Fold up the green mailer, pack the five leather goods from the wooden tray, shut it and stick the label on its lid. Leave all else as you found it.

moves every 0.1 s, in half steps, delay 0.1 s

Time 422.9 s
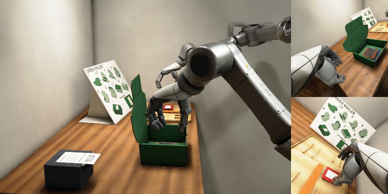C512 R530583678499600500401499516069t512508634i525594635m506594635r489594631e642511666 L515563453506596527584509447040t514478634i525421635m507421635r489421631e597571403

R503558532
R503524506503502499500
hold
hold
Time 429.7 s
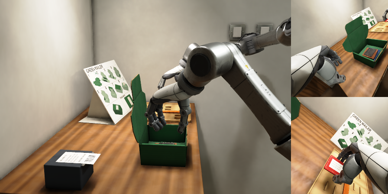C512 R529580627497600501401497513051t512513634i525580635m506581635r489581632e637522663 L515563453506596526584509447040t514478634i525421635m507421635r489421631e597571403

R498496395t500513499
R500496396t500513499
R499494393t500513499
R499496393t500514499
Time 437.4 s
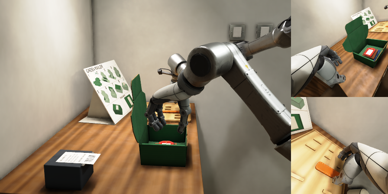C512 R538593663501600502516498599067t512509634i525592635m507593636r489593631e621532656 L515563453506596527584509447040t514478634i525421635m507421635r489421631e597571403

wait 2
Ri499501500m500499500
Rt499496500i498506501m499487496r499493499
Rt498489501i495513501m499467480r499470488
Rt497484500i493514500m500462460r500453463
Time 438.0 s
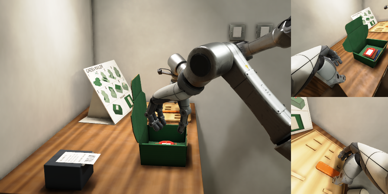C512 R538593663501600502516498599067t512508634i524595636m506588635r489591631e621532655 L515563453506596527584509447040t514478634i525421635m507421635r489421631e597571403

Rt498486498i494512498m501472458r501463447
Rm501488472r502485457
hold
Rm500499493r500500494
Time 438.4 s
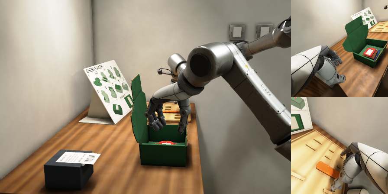C512 R538593663501600502516498599072t509491633i517611635m506548588r489543578e621532655 L515563453506596527584509447040t514478634i525421635m507421635r489421631e597571403

Rm500500495r500500498
R503502499t501507501i500496501
R503506499t502510501i500493501
R501508498t502512501i500491500
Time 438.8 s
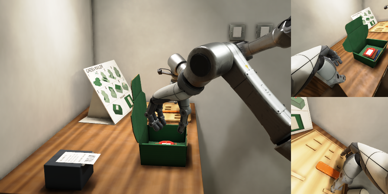C512 R538593663501600502516498599070t509492633i517609635m506547580r489544571e621532655 L515563453506596527584509447040t514478634i525421635m507421635r489421631e597571403

R501510498t502510500i500494499
R503510499t502510497
R503510499t502510494i499495499
R503508499t502510491i499492496
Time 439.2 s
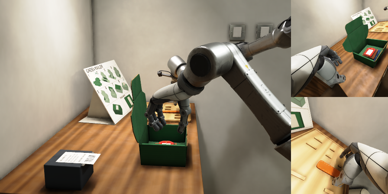C512 R538596663501600502516498599049t511507633i517598636m506547580r489544571e621534655 L515563453506596527584509447040t514478634i525421635m507421635r489421631e597571403

R503508499t503510491i500490492
R502510497499498502500t501504495i500491490
R502510497t500501497i500492492
R503510499t500500499i500496496
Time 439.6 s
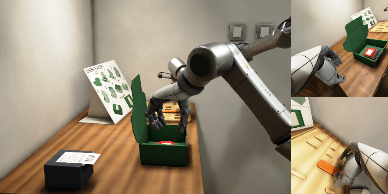C512 R538598663501600501515499599030t514519623i516586627m506547580r489544571e621535654 L515563453506596527584509447040t514478634i525421635m507421635r489421631e597571403

R503510499i500497499
R501510498t500501500i500499500
R501510498t500502500
R504522498t500503501i501495499m500500499r500500499
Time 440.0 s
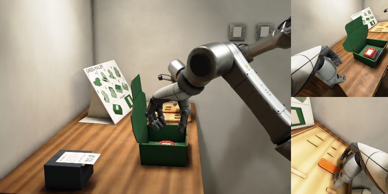C512 R538601663500600501515499599028t515519622i517581624m506547580r489544571e621536654 L515563453506596527584509447040t514478634i525421635m507421635r489421631e597571403

R504542498502500501500t500501500i500499500m500501500r499500500
R503548499t500501500i500499500r499500500
R501538498i500503500r500500501
R503520499i500502500
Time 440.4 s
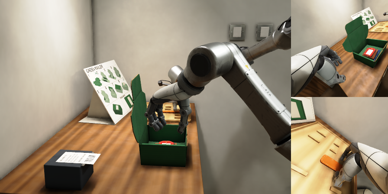C512 R538609662500600501515499599026t515521622i517579623m506547580r489544571e621540652 L515563453506596527584509447040t514478634i525421635m507421635r489421631e597571403

R503506499
hold
R503502499
hold
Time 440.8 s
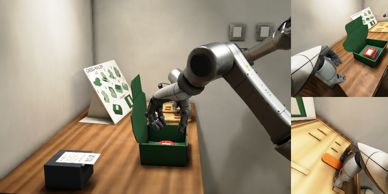C512 R538611662500600502515498599026t515521622i517580623m506548580r489544572e621542651 L515563453506596527584509447040t514478634i525421635m507421635r489421631e597571403

Rt500503500i500497500
Rt501505500i500495500
hold
Rt501504500i501496500
Rt501504501i501496501
Ri500496501
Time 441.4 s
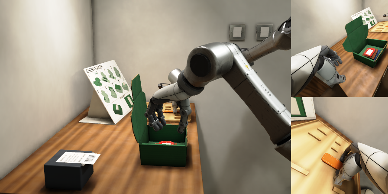C512 R538611663500600502515498599019t516526622i517576623m506548580r489544572e621542651 L515563453506596527584509447040t514478634i525421635m507421635r489421631e597571403

Rt500499500i500499500
Rt500502499i500497499m500499499r500500499
Rt500505499i501495498m500500496r500500497
Rt500506499
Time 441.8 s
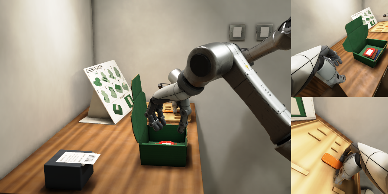C512 R538611663500600502515498599017t516527622i517574623m506547580r489544571e621542651 L515563453506596527584509447040t514478634i525421635m507421635r489421631e597571403

Rt500506499i501495499m500500497r500500497
Rt500505499m500500497r500500497
Rt500505499i500494499m500500497r500500497
R503498499t500505499m500500497r500500497
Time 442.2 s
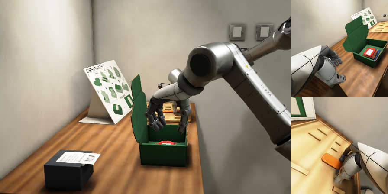C512 R538612663500600502515498599016t516528622i518574623m506547575r489544567e621542651 L515563453506596527584509447040t514478634i525421635m507421635r489421631e597571403

R501494498t500505499m501500497r500501497
R502488497
R503482499t500505499i501495498m500500497r500501497e494484506
R503478499t500506499i501494498m500500497r500501497e496484507
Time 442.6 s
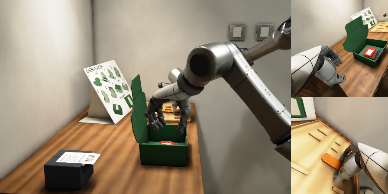C512 R538610662500600502515498599016t516528622i517573624m507547571r489545563e621541651 L515563453506596527584509447040t514478634i525421635m507421635r489421631e597571403

R503476499
R501470498t500505499i501495499m500501499r500501499
R501462498
R503454499t500505499m500500501r500500501
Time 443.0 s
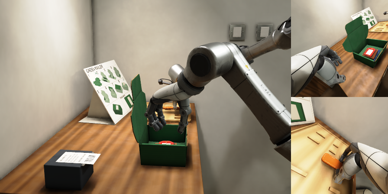C512 R538605662500600502515498599015t516529622i518572623m507548568r489546561e621538653 L515563453506596527584509447040t514478634i525421635m507421635r489421631e597571403

R502444501t500506499i500495498
R501452498
R501476498
Ri501494498m500501499r500501499
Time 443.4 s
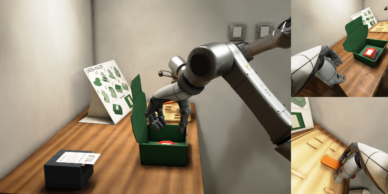C512 R538595662500600502515498599014t516529622i518572624m507548569r489546562e621534655 L515563453506596527584509447040t514478634i525421635m507421635r489421631e597571403

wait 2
R503498499
hold
R504496500
hold
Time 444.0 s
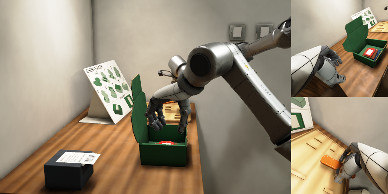C512 R538595662500600502515498599015t516529622i518572624m507549568r489547561e621534655 L515563453506596527584509447040t514478634i525421635m507421635r489421631e597571403

hold
hold
R501456491500498500500
R500418477500492500500e496462511
R498424443500482500500
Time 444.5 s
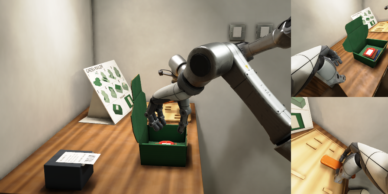C512 R538592662500600502515498599015t516529622i518572624m507549568r489547561e622532656 L515563453506596527584509447040t514478634i525421635m507421635r489421631e597571403

R493452413500472500500
R489478395498466499500
R487490391498464499500e472514484
R489494390500464500500e468508484
